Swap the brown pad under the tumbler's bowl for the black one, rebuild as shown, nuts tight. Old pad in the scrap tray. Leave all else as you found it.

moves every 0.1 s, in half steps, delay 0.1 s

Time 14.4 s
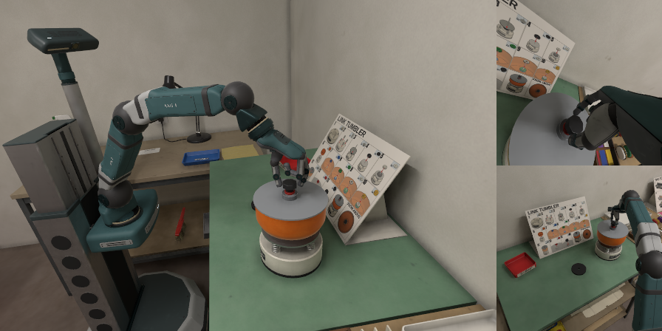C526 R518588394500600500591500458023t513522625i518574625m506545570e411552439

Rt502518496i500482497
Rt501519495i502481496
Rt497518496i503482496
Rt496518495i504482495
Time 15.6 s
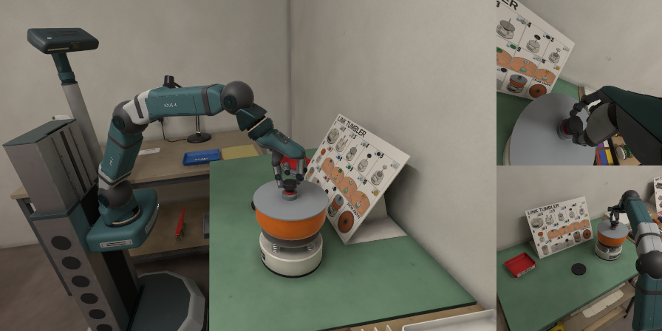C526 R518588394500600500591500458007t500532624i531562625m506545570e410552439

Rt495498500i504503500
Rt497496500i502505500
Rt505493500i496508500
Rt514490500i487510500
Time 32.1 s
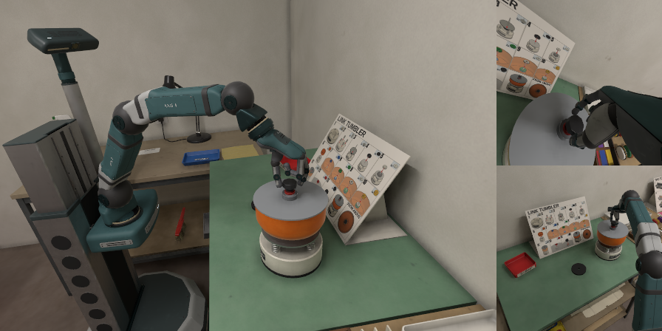C526 R518588394500600500591500458019t508524625i523572626m506544572e411552439

Rt508508500i492500500
Rt503505500i496497500m500500501
Rt501505500i498496500
Rt500499500i499495500
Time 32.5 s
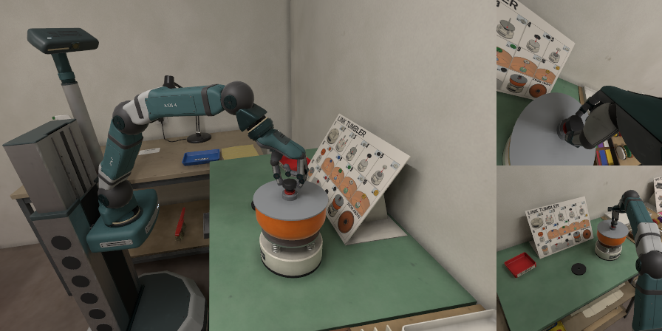C526 R518588394500600500591500459019t515524625i515572626m506543574e410552439

Rt500506499i500497499
Rt501511498i501494499m500500498
Rt501515497i501491498m500500497
Rt501513497i501490498m500500497
Rm500500497
Rm500500497
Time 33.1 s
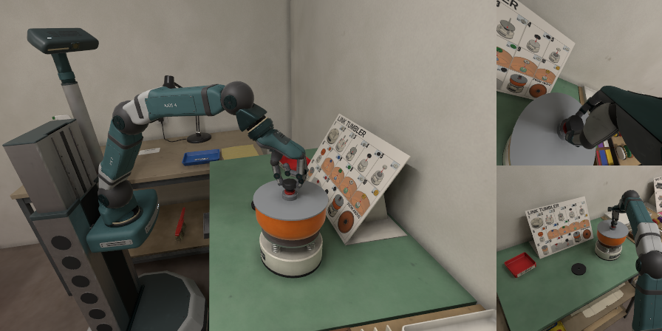C526 R518588394500600500591500459017t515526625i515571625m506544571e410552439

Rm500500497
Rm500500497
hold
Rm500500497
hold
Rm500500497
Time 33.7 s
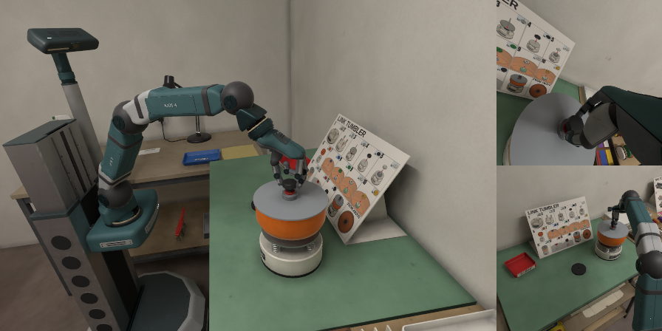C526 R518588394500600500591500459017t515526625i515571625m507544566e410552439

hold
hold
Rm500501499
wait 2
Rt501506499i501494499m500499501
Rt500496500i500504500m500499503
Rt500495500i500505500
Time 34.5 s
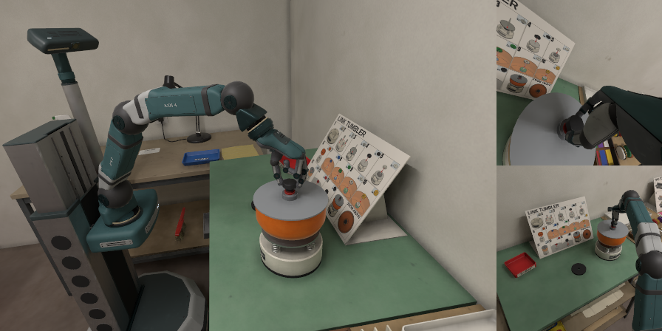C526 R518588394500600500591500459018t515525625i516571625m507544564e410552439

Ri499504500m500500503
Rt501498500m500500502
Rt502500500i498501500m500500502
Rt502501500i499499500m500500502
Rt501505500i500495500
Rt500511499i501489499
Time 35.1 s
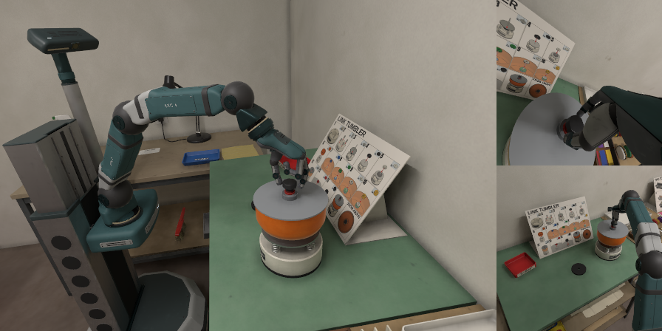C526 R518588394500600500591500459023t516522625i514575625m506543568e411552439

Rt500515498i502485498m500500501
Rt497513497
Rt497513497i503488497m500500501
Rt495513497i504487497
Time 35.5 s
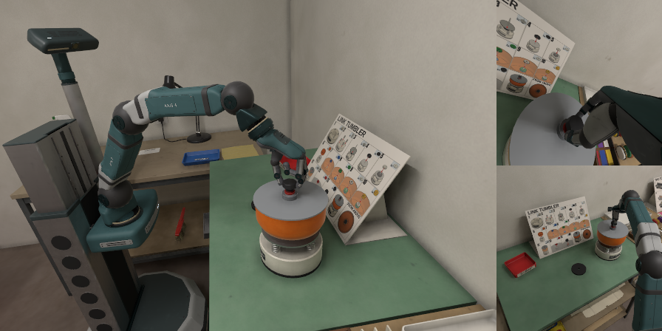C526 R518588394500600500591500458017t516526625i514570626m507543569e411552439

Rt495514497i506487497m500500501
Rt494515497i506486497
Rt495517498i506486497
Rt496518498i504485497
